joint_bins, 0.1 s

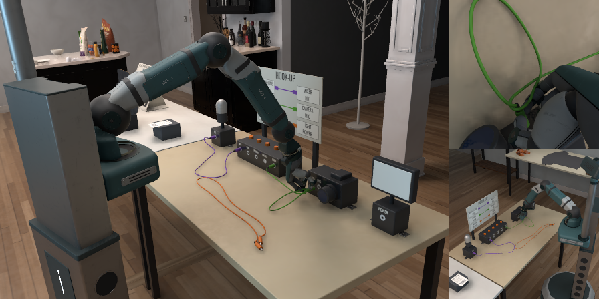R joints 25 59 88 11 -118, 605 -295 42, 28 -71 -64, 17 69 -70, 2, tips 18 34 107, 18 57 109, 7 46 62. Torso joints 695. Base. Camera -491 -945 672, 68 65 -35, 67 -74 -6

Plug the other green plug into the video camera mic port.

128 129 125 130 128 0 128 128 128 128 128 128 128 128 128 128 128 128 128
